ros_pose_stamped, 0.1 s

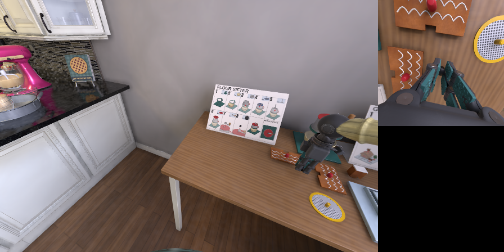R 710 -284 874, 1 0 -100, -98 18 -1, 13. Base. Camera 131 34 1397, 75 32 -58, 39 -92 0
pose: {position: {x: 0.7097, y: -0.2842, z: 0.8739}, orientation: {x: -0.639, y: 0.769, z: -0.001, w: 0.002}}
gripper: {position: 0.0130}
base: {forward: 0.0000, left: 0.0000, turn_left: 0.000}

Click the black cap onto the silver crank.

pose: {position: {x: 0.7101, y: -0.2841, z: 0.8843}, orientation: {x: -0.639, y: 0.769, z: -0.001, w: 0.001}}
gripper: {position: 0.0002}
base: {forward: 0.0002, left: 0.0000, turn_left: 0.000}
